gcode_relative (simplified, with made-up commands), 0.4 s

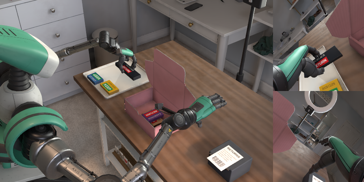R 670 -291 217, 63 13 -76, 74 16 65, 96, tips 15 -12 123, 21 106 124, 4 106 125, -13 107 122, -28 104 102. L 605 266 115, 1 0 -100, -100 -9 -1, 40, tips 15 -19 124, 23 -74 126, 7 -74 125, -11 -42 56, -22 -42 50. Base. Camera 13 -1014 1042, 36 71 -60, 88 -47 -3

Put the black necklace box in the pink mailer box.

T2 G91 G1 X-32.6 Y-86.7 Z14.3 A0.0 B0.0 C0.0 S25.2
